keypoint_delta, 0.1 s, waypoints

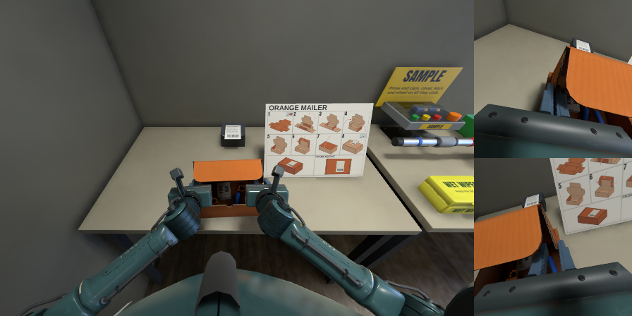R 77 472 393, -2 47 88, 100 2 1, 22. L -133 476 392, -7 46 89, 100 -2 9, 2. Base. Head -4 43. Camera 609, 0 68 73, 100 0 0

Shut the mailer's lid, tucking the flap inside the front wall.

R520478479445509486524505504 L500500501503503499494504497 B500500500 E503499
